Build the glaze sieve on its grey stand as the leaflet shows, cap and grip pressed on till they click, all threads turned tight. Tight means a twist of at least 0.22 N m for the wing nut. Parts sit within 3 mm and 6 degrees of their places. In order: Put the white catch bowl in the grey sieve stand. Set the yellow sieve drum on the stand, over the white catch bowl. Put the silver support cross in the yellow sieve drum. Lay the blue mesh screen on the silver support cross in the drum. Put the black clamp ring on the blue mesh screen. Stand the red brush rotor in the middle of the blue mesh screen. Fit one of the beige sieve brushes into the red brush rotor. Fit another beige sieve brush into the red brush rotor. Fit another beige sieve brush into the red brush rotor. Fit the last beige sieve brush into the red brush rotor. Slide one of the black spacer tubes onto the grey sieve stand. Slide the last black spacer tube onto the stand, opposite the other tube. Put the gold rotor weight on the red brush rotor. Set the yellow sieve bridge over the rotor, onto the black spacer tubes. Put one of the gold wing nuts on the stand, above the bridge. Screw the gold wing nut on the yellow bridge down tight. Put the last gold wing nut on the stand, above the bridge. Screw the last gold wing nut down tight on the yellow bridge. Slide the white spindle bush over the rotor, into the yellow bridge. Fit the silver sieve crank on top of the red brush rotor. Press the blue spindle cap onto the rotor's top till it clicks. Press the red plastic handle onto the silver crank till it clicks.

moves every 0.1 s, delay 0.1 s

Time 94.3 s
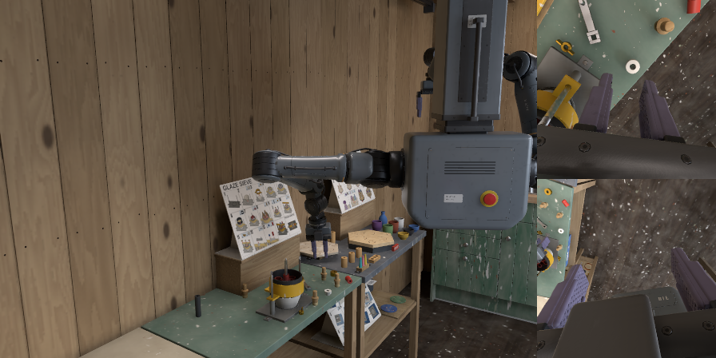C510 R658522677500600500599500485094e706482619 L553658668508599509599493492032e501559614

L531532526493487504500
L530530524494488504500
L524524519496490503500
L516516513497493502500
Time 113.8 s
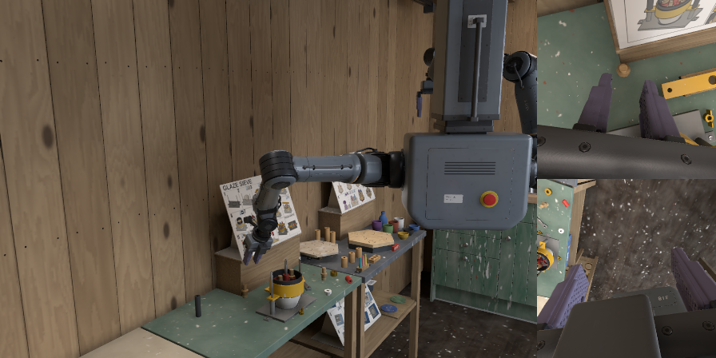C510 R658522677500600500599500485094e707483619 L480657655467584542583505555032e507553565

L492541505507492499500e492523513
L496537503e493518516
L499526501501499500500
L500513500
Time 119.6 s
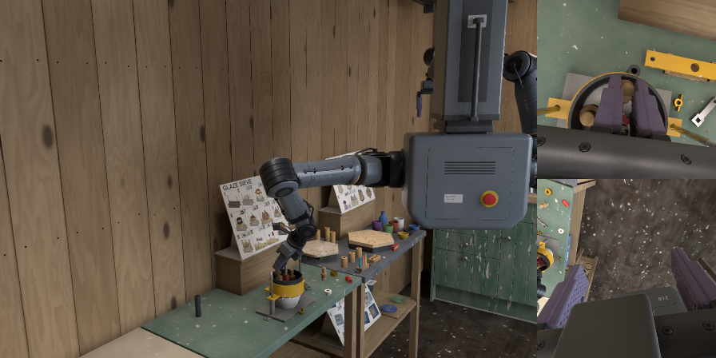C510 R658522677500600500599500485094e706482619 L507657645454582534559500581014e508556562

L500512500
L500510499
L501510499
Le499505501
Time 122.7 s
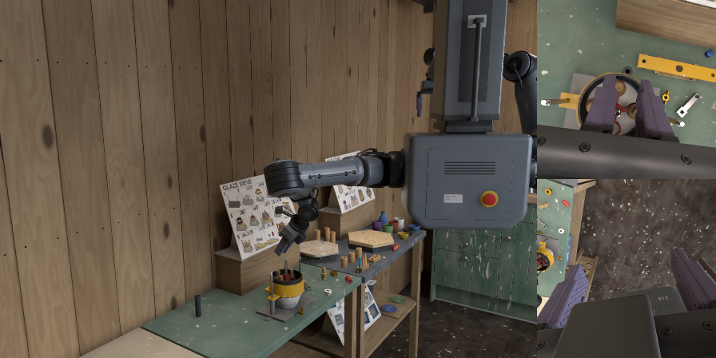C510 R658522677500600500599500485094e707483619 L509640645454582534559500581025e513566553

L503494514498500498500e489527525
L506495525496500496500e466479554
L511500537495500494500e461459574
L520508543494500491500e470462583
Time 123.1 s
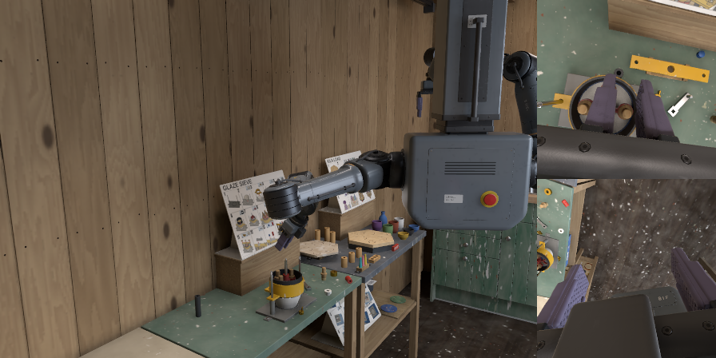C510 R658522677500600500599500485094e706482619 L511638653458585531559500580026e504565573

L527512545493500490500e480474584
L530514542492500490500e491488577
Re501501501 L531518540493501490500
L530522539494501490500
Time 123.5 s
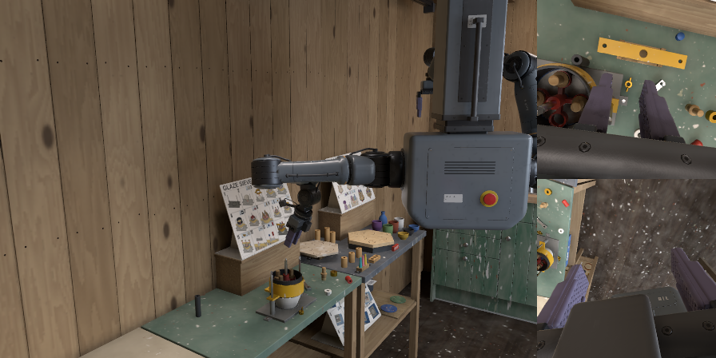C510 R658522677500600500599500485094e706482619 L523643672471593521559500580032e500559607

L530527534493500490500
L531530532494500491500
L535532526494501491500e514512544
L538532520494501491500e515515540
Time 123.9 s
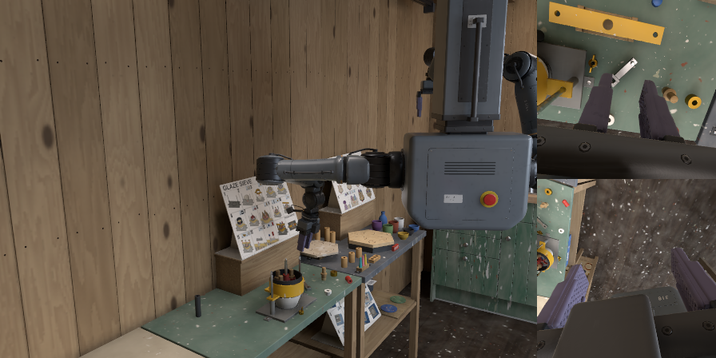C510 R658522677500600500599500485094e707483619 L538656686484598511560500580032e505563629

L537532520494500491500
L533530524495500492500
L524524521496500493500
L515516516498500495500
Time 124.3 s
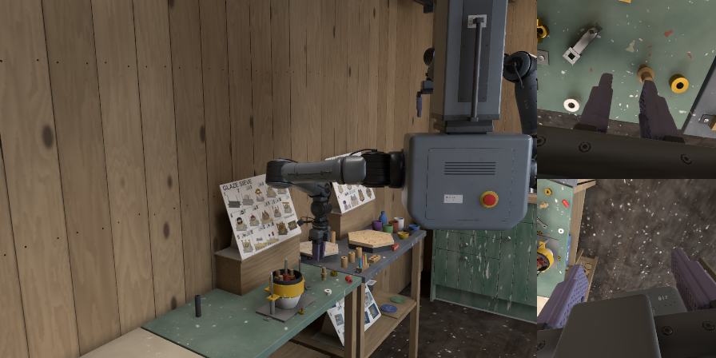C510 R658522677500600500599500485094e707483619 L553670696497600502560500580032e514569645

L507508509499500498500
hold
hold
hold
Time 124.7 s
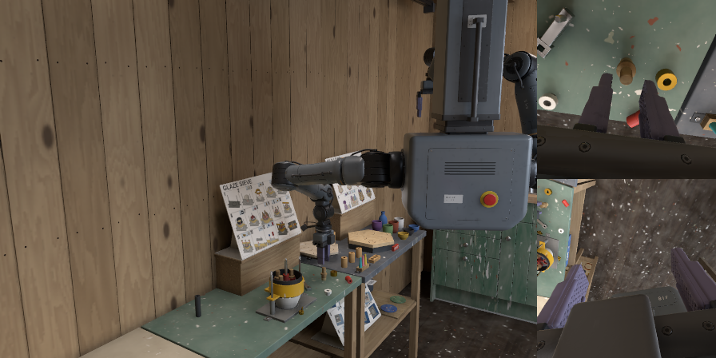C510 R658522677500600500599500485094e707483619 L556673699500600500560500580032e516571647

hold
hold
L499500500
hold
L499500500
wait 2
L500510501
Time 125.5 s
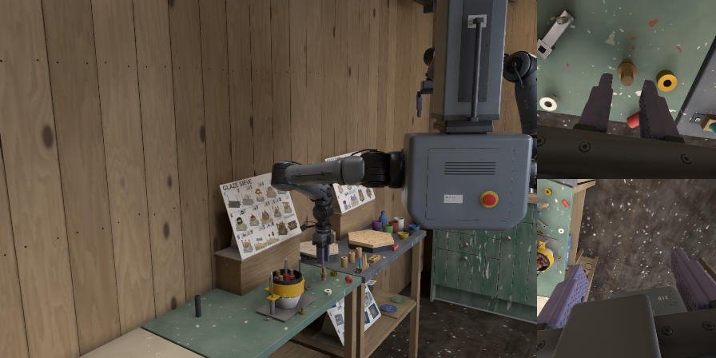C510 R658522677500600500599500485094e707483619 L556673699500600500560500580032e516571647

L499519502
L500523500500501500500
L500520500
L500512500
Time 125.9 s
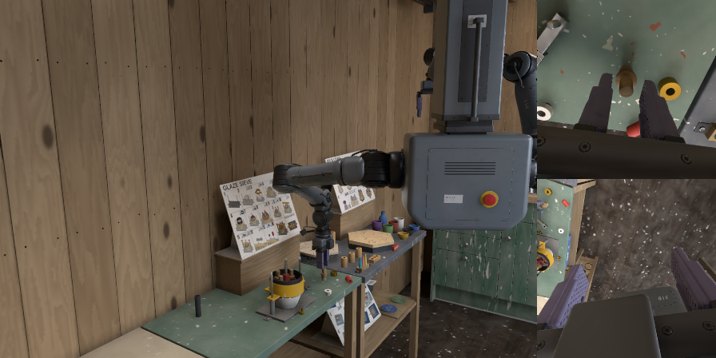C510 R658522677500600500599500485094e707483619 L556681699500600500561500579032e518574649

L500504500
hold
L500500500500500500468
hold
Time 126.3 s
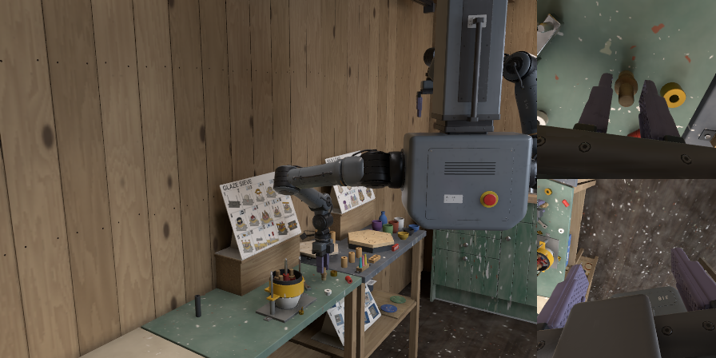C510 R658522677500600500599500485094e707483619 L556683699500600500561500579032e518575649

hold
hold
hold
hold
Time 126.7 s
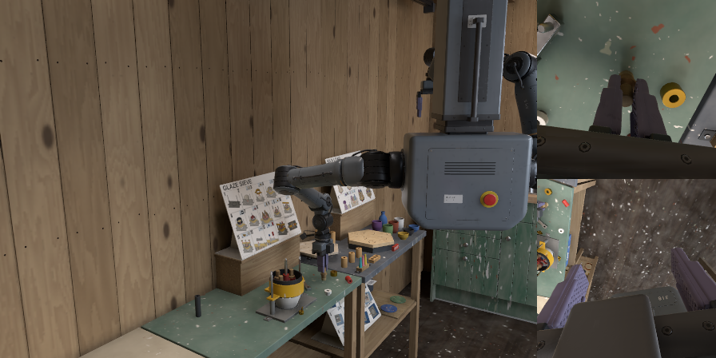C510 R658522677500600500599500485094e707483619 L556683699500600500561500579014e518575649

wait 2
L500490498
L498479495
L491469485
L486464474
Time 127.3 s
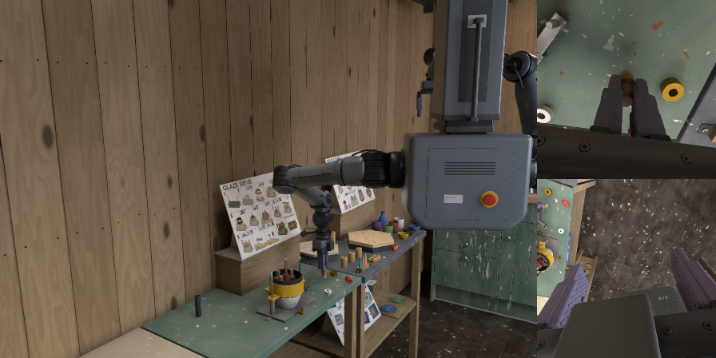C510 R658522677500600500599500485094e707483619 L555676697500600501561500579014e514571645

L483463467499499500500
L483463466
L482464464
L482464464500499500500
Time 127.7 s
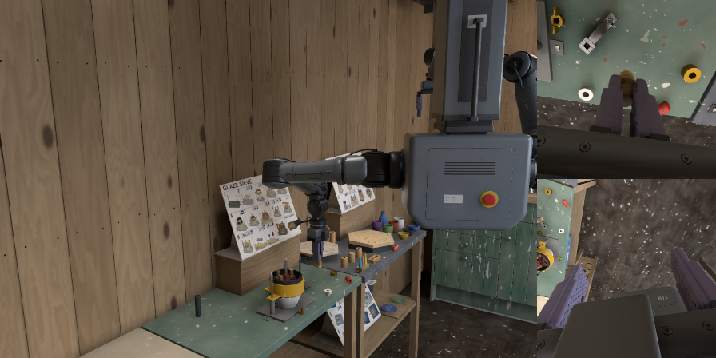C510 R658522677500600500599500485094e707483619 L547660683500600500560500580014e505563627

L482464464
L482464464
L482465465
L482468464499499499500
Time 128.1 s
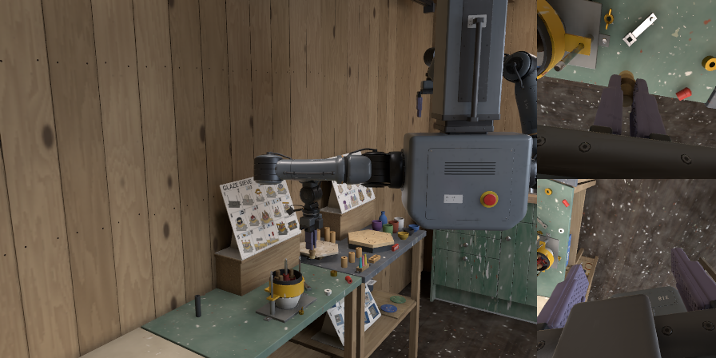C510 R658522677500600500599500485094e707483619 L539644668500600501559499580014e500557606

L480479461e502478449
L478492457499499500500e507467450
L478506456e511460453
L479515458e514463459
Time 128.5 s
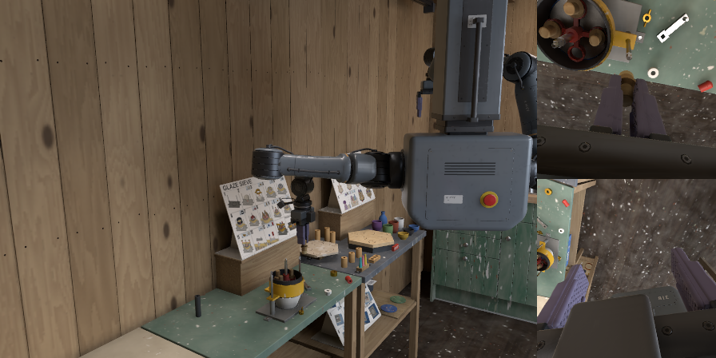C510 R658522677500600500599500485094e707482619 L529637650500600500558500581014e502544584

L481519464
L486519473501499500500
L492520484
L496520493
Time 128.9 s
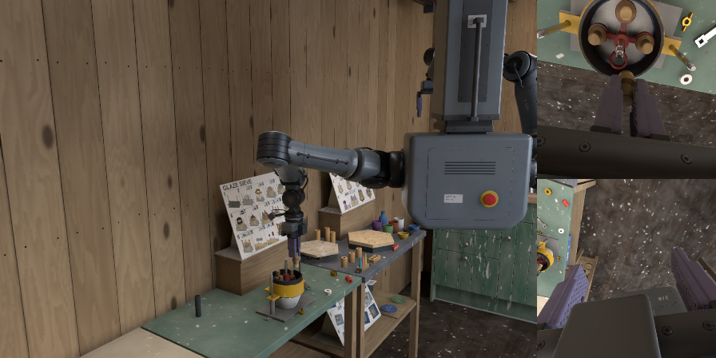C510 R658522677500600500599500485094e707482619 L522645636500600500558500582014e506537575

L499513498
hold
hold
hold
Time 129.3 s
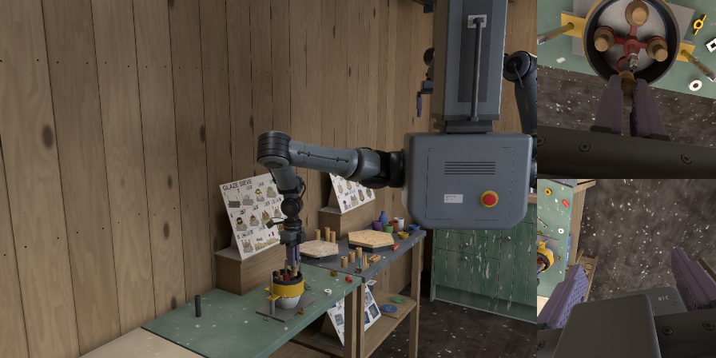C510 R658522677500600500599500485094e707482619 L521650635500600500557500582014e505538576

hold
hold
hold
L501500501
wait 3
L499506500
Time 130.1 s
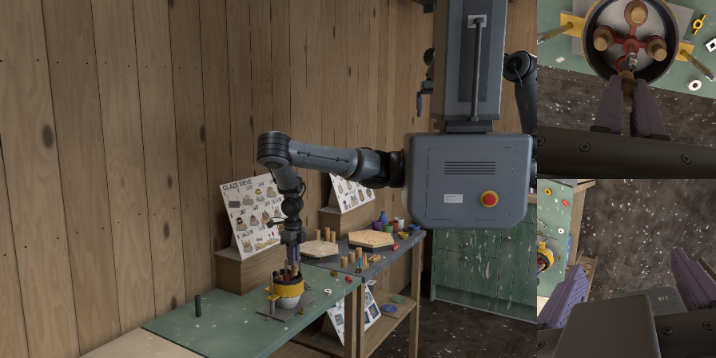C510 R658522677500600500599500485094e707482619 L521650635500600500557500582014e505538576

L499513500
L499516500
L500516501
L500512500
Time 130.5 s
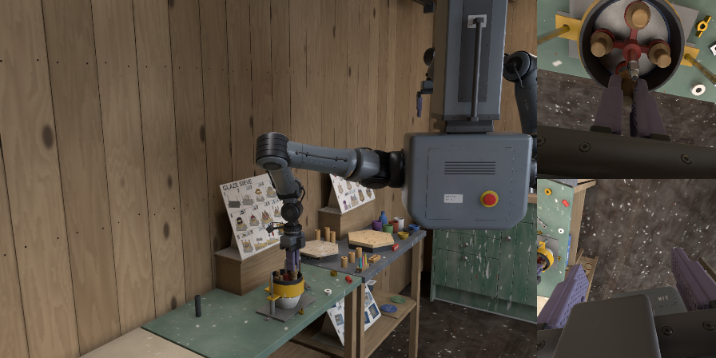C510 R658522677500600500599500485094e707482619 L521656635500600500557500582014e504540580

L500508500
hold
hold
hold
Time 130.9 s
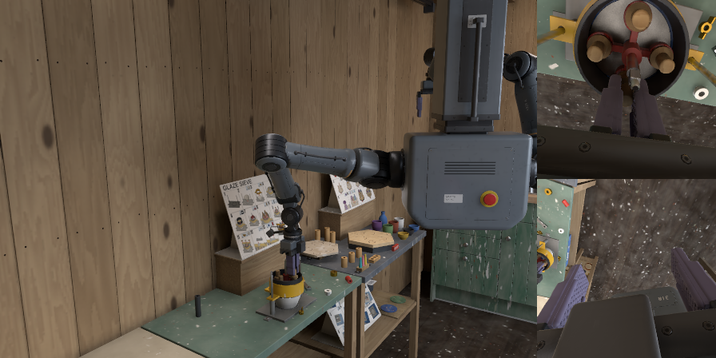C510 R658522677500600500599500485094e707482619 L521658635500600500557500582014e503541581

L500506500
L500512500
L500513499
L499509498
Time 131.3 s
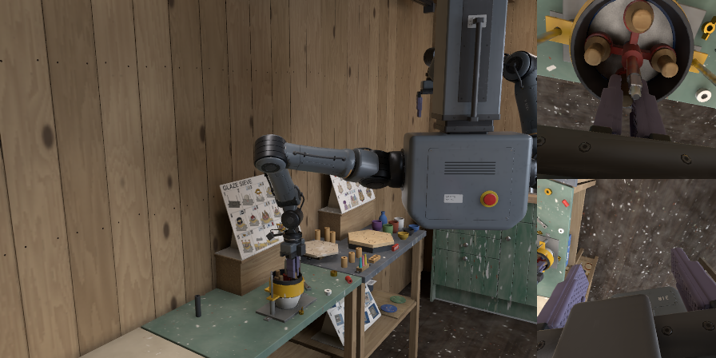C510 R658522677500600500599500485094e707482619 L521662635500600500558500582014e503542583

L499504499
L500501500
hold
hold
hold
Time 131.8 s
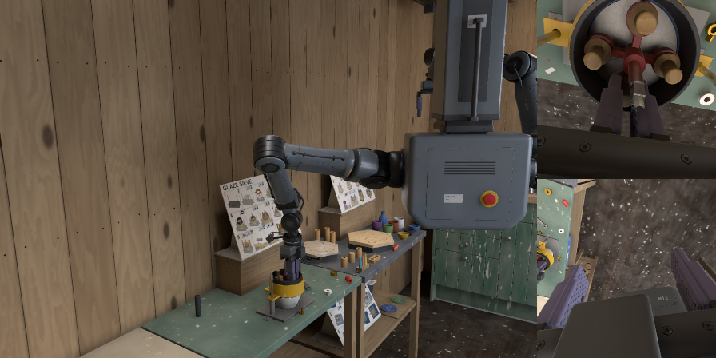C510 R658522677500600500599500485094e707482619 L521663635500600500557500582014e503542584

L500500500500500500511
hold
hold
hold
hold
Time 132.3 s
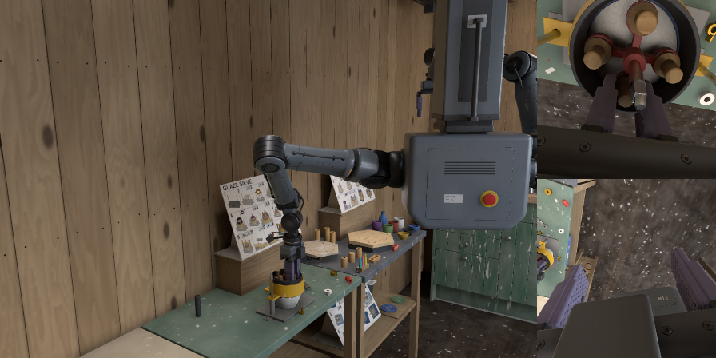C510 R658522677500600500599500485094e707482619 L521663635500600500557500582025e503542584

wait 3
L500490500e502499492
L500478500e505495486
L500464500e508489481
L498455499e511485479
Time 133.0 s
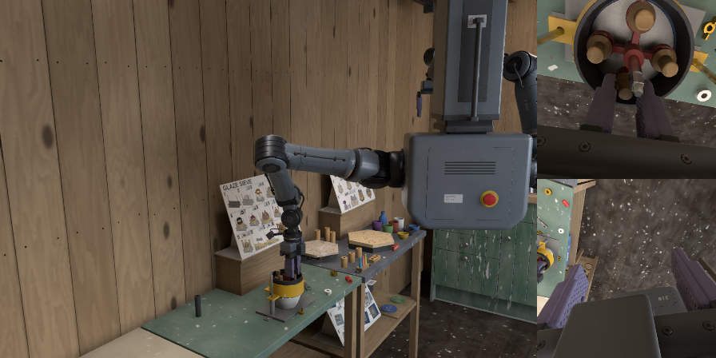C510 R658522677500600500599500485094e707483619 L521658635500600501557500582025e503541580

L491456499500498500500e512484478
L482465497499497500511e510488481
L469482495499495500500e507493487
L457497494500493500500e504497493
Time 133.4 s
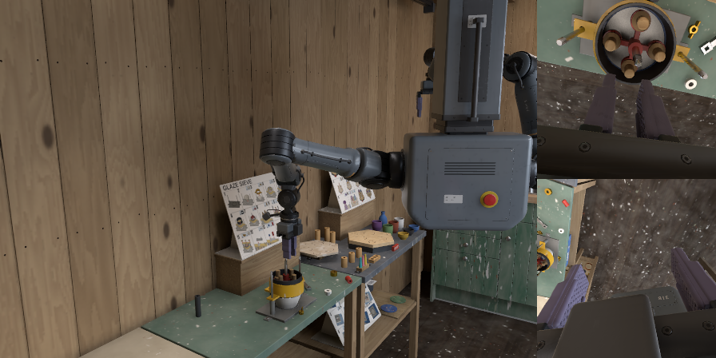C510 R658522677500600500599500485094e707483619 L515639634500600500555500584025e509534569

L451508493500492500500e500501499
L449514493500492500500e497503504
L450518493500492500500e494508510
L450519493500492500500
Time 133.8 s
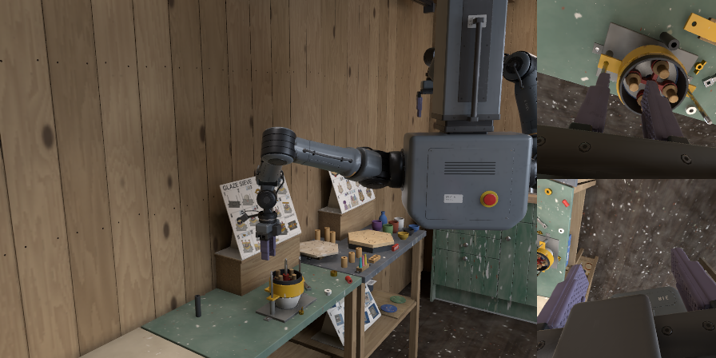C510 R658522677500600500599500485094e707482619 L493643631500600500544500590036e508536571

L451520494500492500500
L451520493500492501500
L451520493500492501500
L451521493500492501500
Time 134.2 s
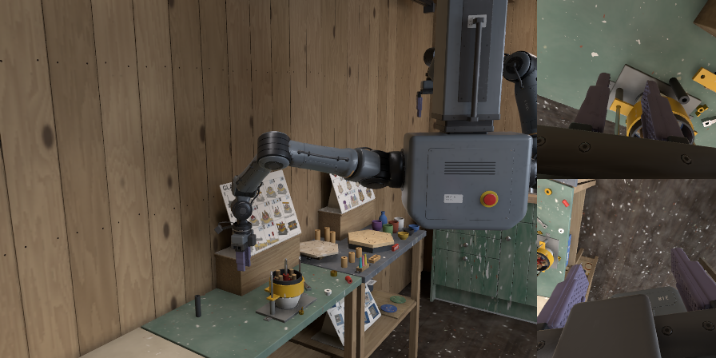C510 R658522677500600500599500485094e707482619 L471652629501600500533500594036e504541579

L451521493500492501500e491520523
L451520493500492500500
L451521493500492500500
L454520493500492501500
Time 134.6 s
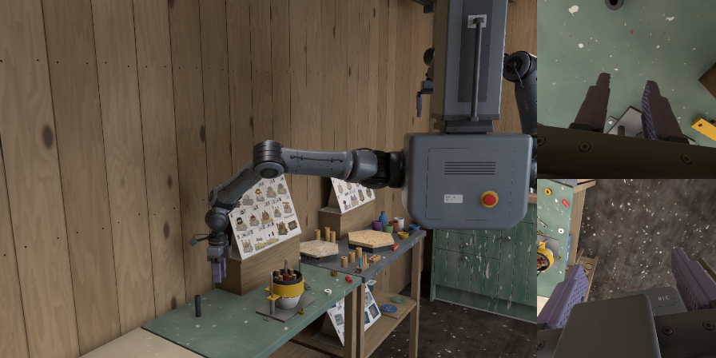C510 R658522677500600500599500485094e707482619 L449661626501600500521500598036e500551593

L464515495500494501500
L475510497500496501500
L487506499
hold
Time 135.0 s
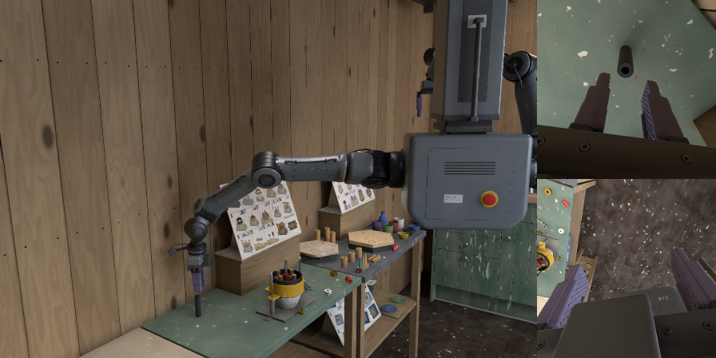C510 R658522677500600500599500485094e707482619 L435667625501600500513500599036e500558604

hold
L500500500
L500501500
L500507500
L500514500
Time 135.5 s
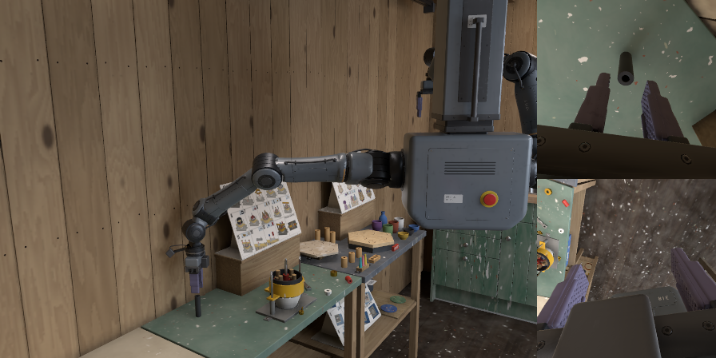C510 R658522677500600500599500485094e707482619 L435668625500600500513500599036e500559604

L500522499
L499526499
L500523500
L500517500
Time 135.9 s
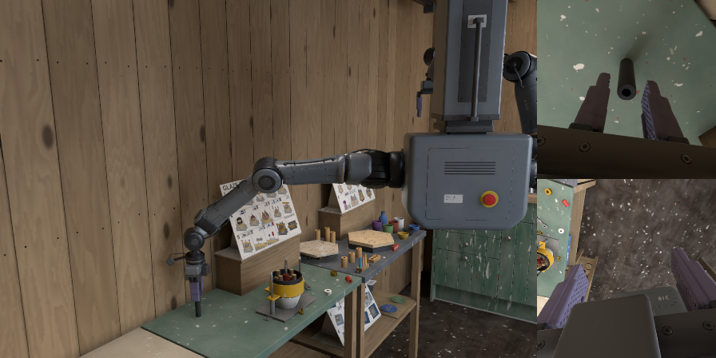C510 R658522677500600500599500485094e707483619 L435678625500600500513500599036e501564610

L500509499
hold
hold
L500500500500500500464
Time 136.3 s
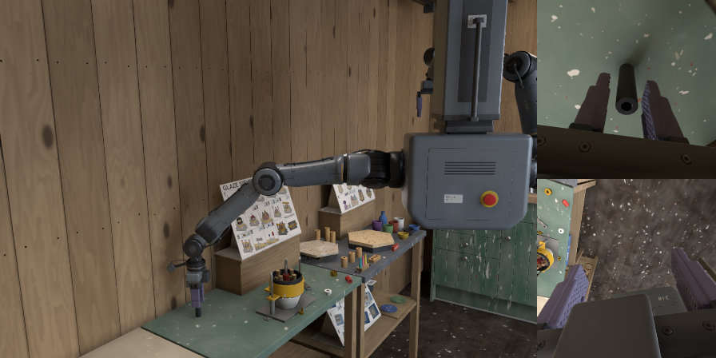C510 R658522677500600500599500485094e707482619 L435681625500600500513500599036e501565612

hold
hold
hold
hold
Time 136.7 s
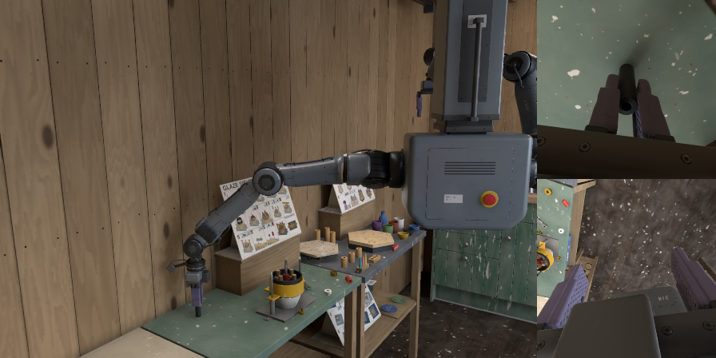C510 R658522677500600500599500485094e707482619 L435681625500600500513500599019e501565612

hold
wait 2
L501491500
L505482500
L515475499500501500500
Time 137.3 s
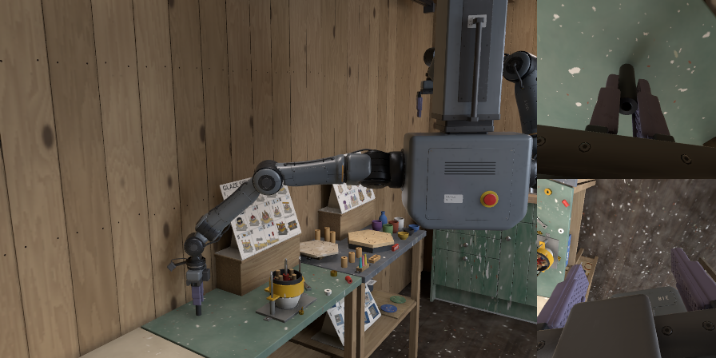C510 R658522677500600500599500485094e707482619 L436677625500600500513500599019e500562607

L527473499500503499500e500470464
L535470499500504499500e503466461
Re500500500 L539470500499505500500e506468461
L542470500500505500500
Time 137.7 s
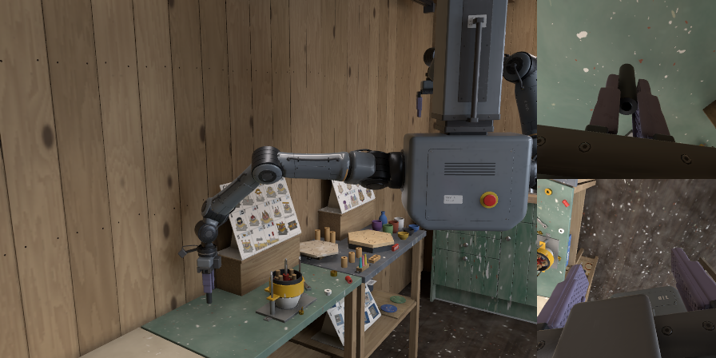C510 R658522677500600500599500485094e707483619 L450664623499600500519501598019e501549590

L543471500500505499500
L543472499500505499500
L543472500500505499500
L543472499500504499500e514481474
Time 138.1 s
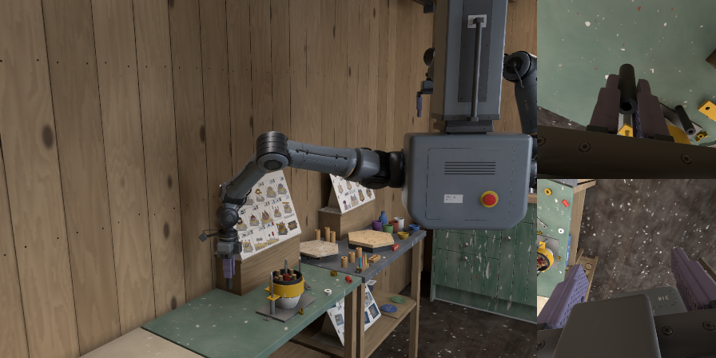C510 R658522677500600500599500485094e707483619 L469651623499600500527500596019e506537575

L544472499500504499500e515482475
L544472499500504499500e516482477
L543472499500504499500e516483479
L541474499500504499500e516484481
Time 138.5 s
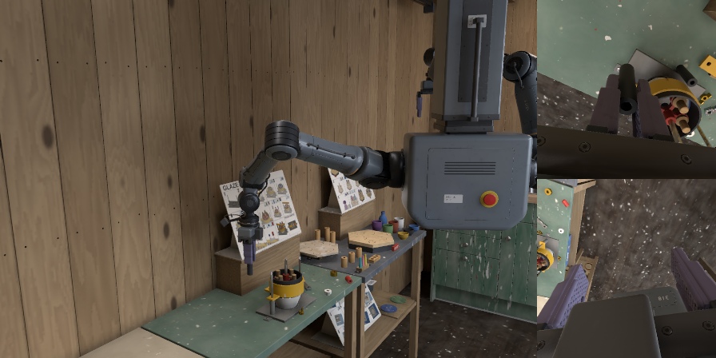C510 R658522677500600500599500485094e707482619 L487638622499600500533500594019e513529564

L537477499500504498500e514487485
L530486500500503498500
L522497500500502499500
L512502500
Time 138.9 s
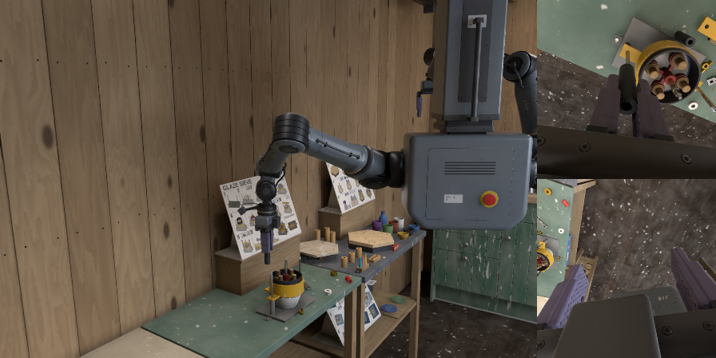C510 R658522677500600500599500485094e707482619 L500632621500600500538500592019e517525560

L504502500
hold
hold
L501505500
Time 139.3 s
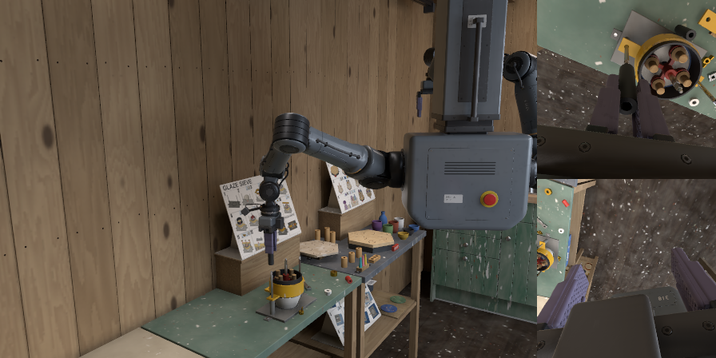C510 R658522677500600500599500485094e707482619 L501632621500600500538500592019e517525560

L501511500
L501514500
L500514500
L500510500
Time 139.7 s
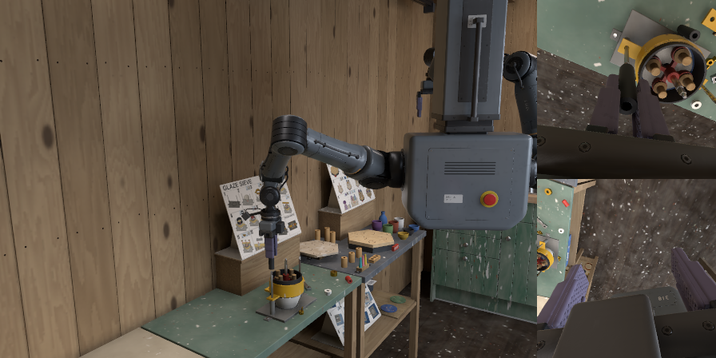C510 R658522677500600500599500485094e707482619 L502638621500600500538500592019e515527561

L500507500
hold
hold
hold
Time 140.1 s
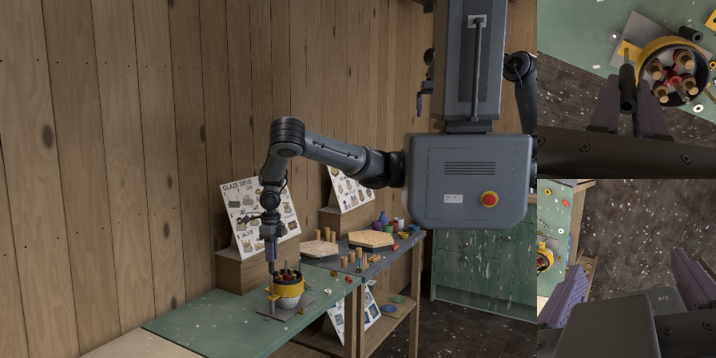C510 R658522677500600500599500485094e707482619 L502640621500600500538500592019e514528562

L500510500
L500521500
L500528500e490515509
L500531500500500500500e489517510
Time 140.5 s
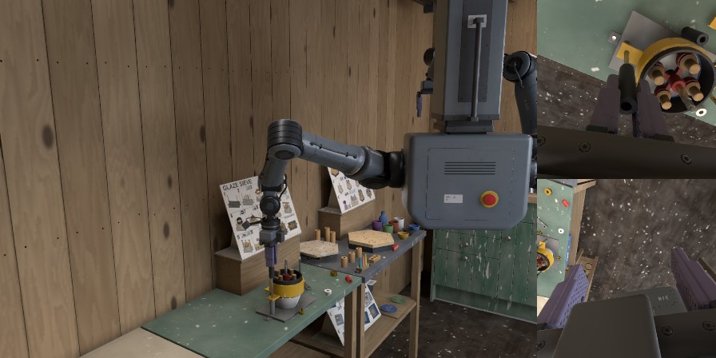C510 R658522677500600500599500485094e707483619 L502648621500600500538500592019e512531565

L500533500e489516512
L500532500e490515512
L500525500
L500516500
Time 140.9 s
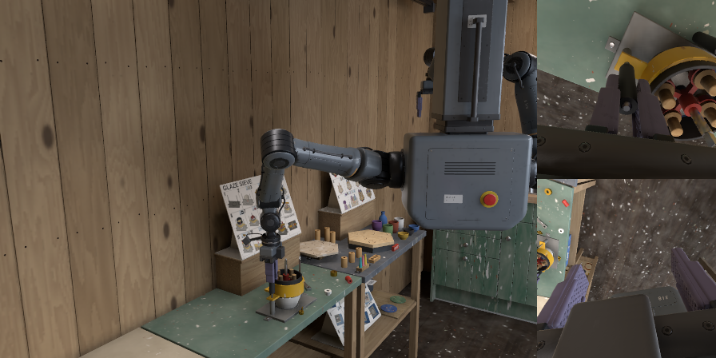C510 R658522677500600500599500485094e707483619 L502661621500600500538500592019e507538570

L500508500
hold
hold
L500500500500500500510
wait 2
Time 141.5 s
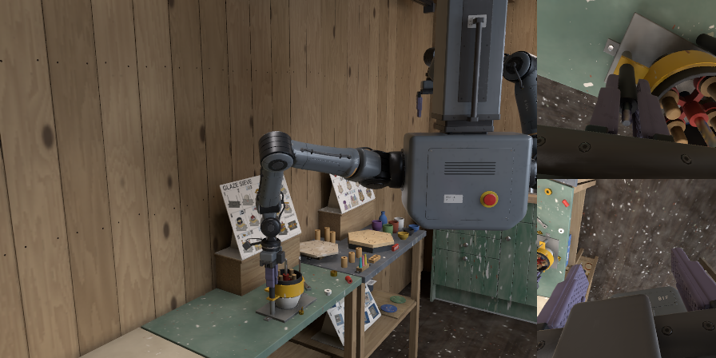C510 R658522677500600500599500485094e707483619 L502663621500600500538500592019e507539571

hold
hold
hold
Le499497505
Le499490510
